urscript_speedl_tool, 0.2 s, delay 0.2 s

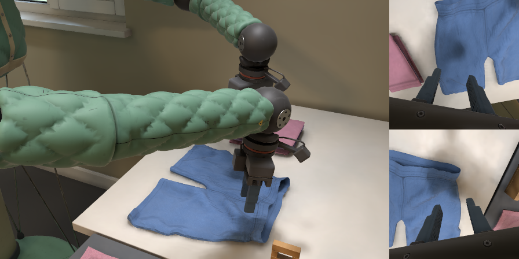R 113 507 631, -11 99 -2, 2 -2 -100, 41. L 132 437 868, -6 99 9, -83 1 -56, 44. Base. Camera 622, 0 47 88, 100 0 0

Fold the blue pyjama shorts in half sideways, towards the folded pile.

speedl(in_tool([-0.018, 0.000, -0.005, 0.04, 0.10, 0.40]), a=5) # right
rq_move(145) # right
speedl(in_tool([-0.119, 0.131, -0.046, -0.06, 0.04, -0.34]), a=5) # left
rq_move(143) # left
set_base([0.000, 0.000, 0.00])
